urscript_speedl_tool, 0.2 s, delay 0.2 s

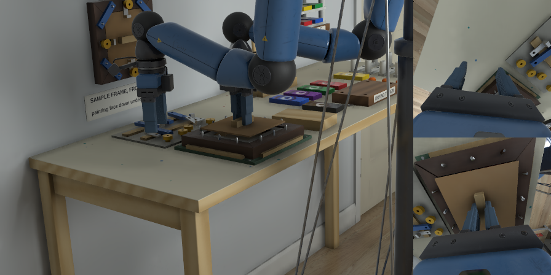R 63 435 1634, 0 100 0, 77 0 -64, 17. L -143 413 1557, 0 100 0, 22 0 97, 66. Base. Camera 500, -2 28 96, 100 6 0

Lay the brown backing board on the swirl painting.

speedl(in_tool([0.002, -0.001, 0.019, 0.00, 0.00, 0.00]), a=5) # right
rq_move(255) # right
speedl(in_tool([0.000, 0.000, 0.000, 0.00, 0.00, 0.00]), a=5) # left
rq_move(75) # left
set_base([0.000, 0.000, 0.00])
